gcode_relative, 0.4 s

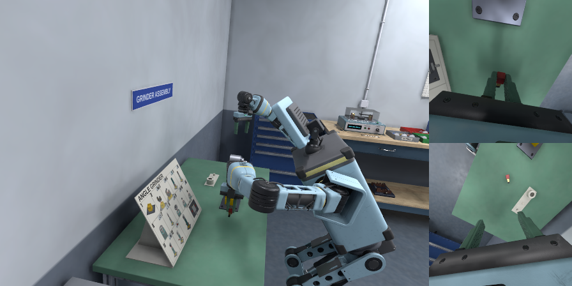R 520 -310 330, 0 1 -100, 70 72 1, 72. L 494 166 68, 0 6 -100, -100 10 1, 17. Base. Camera 393 1324 755, 17 -94 -30, -98 -19 7

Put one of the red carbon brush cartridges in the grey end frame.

T2 G91 G1 X-8.4 Y18.9 Z14.0 A0.0 B-0.1 C38.6 S9.5
